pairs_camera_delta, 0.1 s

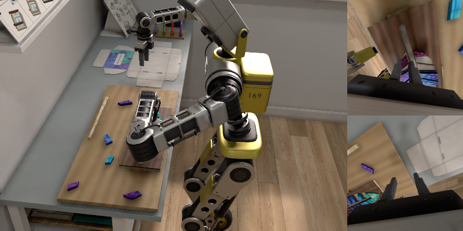R -142 -265 1889, -3 80 60, 34 -55 76, 45. L -98 107 1558, -2 80 60, -79 -38 48, 19. Base. Camera 1097, 3 -80 -60

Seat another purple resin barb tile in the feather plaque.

R: position x=+0 y=+0 z=+0 | L: position x=+0 y=+2 z=+4 rotation rx=+0.2 ry=-0.3 rz=+0.0 grip=-3 | base forward=+0 left=+0 turn_left=+0.0
